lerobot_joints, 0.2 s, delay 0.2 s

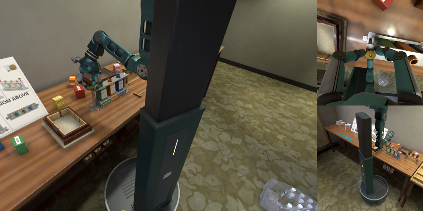R joints -23 -7 114 37 -90 115, 313 172 141, 1 1 -100, 6 -100 -1, 26, tips 0 -21 150, 22 12 152, -15 9 151. Torso joints 837. Base. Camera -463 366 634, 61 -51 -61, -57 -82 12
{"j1.pos": -23.0, "j2.pos": -6.6, "j3.pos": 113.5, "j4.pos": 37.4, "j5.pos": -90.5, "j6.pos": 115.4, "grip.pos": 17, "thumb_x.pos": 0.0, "thumb_y.pos": -21.3, "thumb_z.pos": 149.8, "index_x.pos": 21.5, "index_y.pos": 12.4, "index_z.pos": 151.8, "middle_x.pos": -15.0, "middle_y.pos": 8.7, "middle_z.pos": 151.3, "t1.pos": 837.2, "forward.pos": 0.0, "left.pos": 0.0, "turn_left.pos": 0.0}

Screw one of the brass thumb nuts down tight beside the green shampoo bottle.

{"j1.pos": -18.5, "j2.pos": -4.5, "j3.pos": 117.9, "j4.pos": 38.3, "j5.pos": -96.5, "j6.pos": 119.6, "grip.pos": 26, "thumb_x.pos": 0.0, "thumb_y.pos": -27.2, "thumb_z.pos": 152.0, "index_x.pos": 24.6, "index_y.pos": 14.4, "index_z.pos": 151.8, "middle_x.pos": -24.2, "middle_y.pos": 13.8, "middle_z.pos": 151.4, "t1.pos": 837.2, "forward.pos": 0.1, "left.pos": 0.0, "turn_left.pos": 0.0}
